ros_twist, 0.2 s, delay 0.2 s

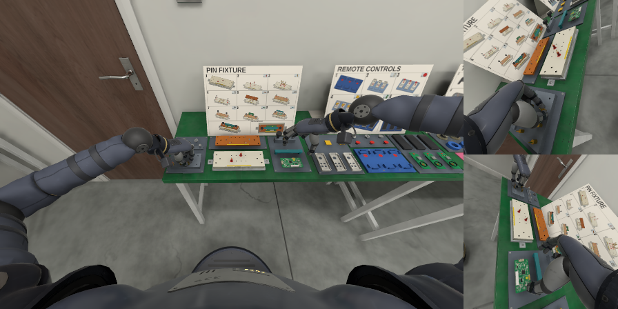R 498 -243 916, 0 0 -100, 56 83 0, 74, tips 15 2 125, 23 91 125, 7 91 125, -10 40 66, -22 39 59. L 484 177 839, 0 0 -100, -72 69 0, 0, tips 15 -38 124, 16 -56 126, 6 -44 68, -10 -40 60, -21 -39 54. Base. Head 0 52. Camera 125 0 1348, 62 0 -79, 0 -100 0

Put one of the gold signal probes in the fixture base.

right_twist: {linear: {x: 0.000, y: 0.000, z: 0.000}, angular: {x: 0.00, y: 0.00, z: 0.00}}
right_gripper: {position: 0.074}
right_thumb: {thumb_x: 0.000, thumb_y: 0.000, thumb_z: 0.000}
right_index: {index_x: 0.000, index_y: 0.000, index_z: 0.000}
right_middle: {middle_x: 0.000, middle_y: 0.000, middle_z: 0.000}
right_ring: {ring_x: 0.000, ring_y: 0.000, ring_z: 0.000}
right_little: {little_x: 0.000, little_y: 0.000, little_z: 0.000}
left_twist: {linear: {x: 0.000, y: -0.007, z: 0.101}, angular: {x: 0.00, y: 0.00, z: 0.00}}
left_gripper: {position: 0.000}
left_thumb: {thumb_x: 0.000, thumb_y: 0.000, thumb_z: 0.000}
left_index: {index_x: 0.000, index_y: 0.000, index_z: 0.000}
left_middle: {middle_x: 0.000, middle_y: -0.001, middle_z: -0.006}
left_ring: {ring_x: 0.000, ring_y: -0.003, ring_z: -0.005}
left_little: {little_x: -0.001, little_y: -0.003, little_z: -0.006}
cmd_vel: {linear: {x: 0.000, y: 0.000}, angular: {z: 0.00}}
head: {pan: 0.00, tilt: 0.00}
